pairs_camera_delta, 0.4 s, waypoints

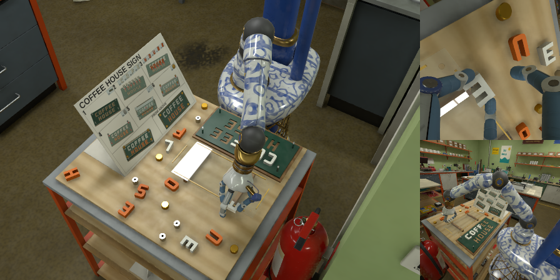R 60 203 1294, -22 81 54, -98 -17 -14, 55, tips 0 -33 147, 35 20 146, -28 17 147. Base. Camera 1209, 1 -62 -79

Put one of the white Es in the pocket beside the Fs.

position x=+5 y=-74 z=+57 rotation rx=+5.5 ry=-15.7 rz=-23.6 grip=-14 thumb thumb_x=+0 thumb_y=+8 thumb_z=-2 index index_x=+0 index_y=+0 index_z=+0 middle middle_x=+8 middle_y=-11 middle_z=-4 | base forward=+0 left=+0 turn_left=+0.0
